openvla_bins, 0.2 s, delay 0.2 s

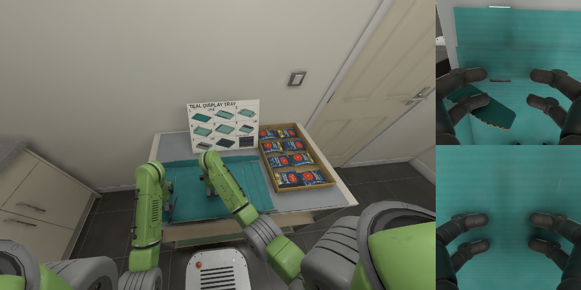R -33 226 771, -1 65 76, 12 75 -64, 46, tips 19 -30 131, 18 32 131, -18 33 131, -18 -32 131. L -238 263 685, -3 65 76, -10 -76 65, 48, tips 18 32 131, 18 -32 131, -18 -32 131, -18 32 131. Base. Camera 743, 0 -65 -76

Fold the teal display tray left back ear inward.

128 128 128 128 128 128 125 128 128 128 128 128 128 128 128 128 128 128 128 114 100 152 132 130 126 96 128 128 128 128 128 128 128 128 128 128 128 128 128 128 128
